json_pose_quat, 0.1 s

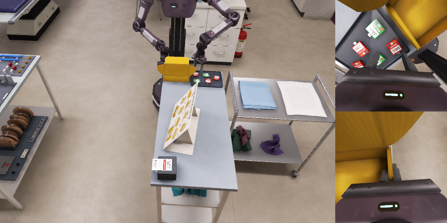R 498 -98 845, 62 0 -78, 0 -100 0, 9. L 445 185 902, 3 -4 -100, -73 -68 0, 65. Base. Camera 2145 5 2181, -68 -3 -73, -5 100 1
{"right": {"position": [0.498, -0.098, 0.845], "rotation": [0.002, -0.944, 0.000, -0.330], "gripper": 0.009}, "left": {"position": [0.445, 0.185, 0.902], "rotation": [0.010, 0.916, -0.401, 0.024], "gripper": 0.065}, "base": [0.000, 0.000, 0.000]}

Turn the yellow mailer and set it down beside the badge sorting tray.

{"right": {"position": [0.497, -0.098, 0.843], "rotation": [0.003, -0.943, 0.000, -0.334], "gripper": 0.000}, "left": {"position": [0.446, 0.186, 0.900], "rotation": [0.012, 0.888, -0.459, 0.023]}}
